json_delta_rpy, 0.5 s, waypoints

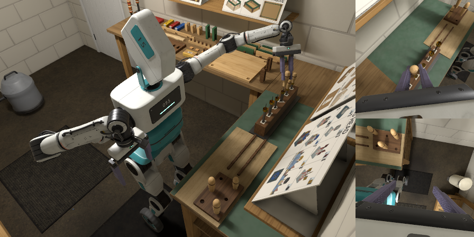R 290 -325 346, 0 0 -100, 1 -100 0, 128. L 459 588 263, 35 -37 -86, -71 -70 1, 27. Base. Camera 855 -606 1182, -52 48 -71, 75 65 -10

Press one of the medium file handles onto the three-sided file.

{"right": {"position": {"x": 0.2, "y": -0.1, "z": -0.1}}, "left": {"position": {"x": -5.9, "y": 11.9, "z": -15.2}, "rotation": {"roll": 0.5, "pitch": -0.1, "yaw": 0.8}, "grip": 0.00}, "base": {"forward": -0.1, "left": 0.0, "turn_left": 0.0}}
